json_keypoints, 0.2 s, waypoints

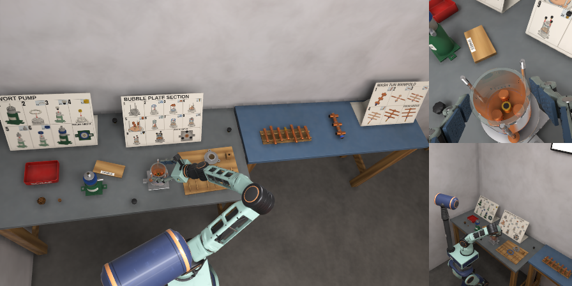R 482 41 129, 38 63 -68, 85 -53 -1, 87. Base. Camera -142 161 1598, 44 -25 -86, -20 -96 18
{"arm": {"points": [435.8, -34.4, 210.1, 436.3, 69.3, 129.4, 527.3, 12.7, 128.4]}, "base": [0.0, 0.0, 0.000]}

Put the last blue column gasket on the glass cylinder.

{"arm": {"points": [419.2, -62.3, 239.2, 420.4, 42.0, 159.3, 511.5, -14.7, 158.6]}, "base": [0.2, 0.0, 0.000]}
